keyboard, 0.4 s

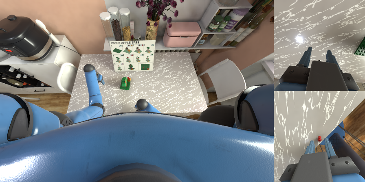R 33 808 148, 0 100 0, 79 0 -62, 36. L -352 785 409, 0 100 0, 100 0 -9, 52. Base. Camera 857, 0 92 38, 100 0 0

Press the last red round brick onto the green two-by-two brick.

R> d1 f25 s1
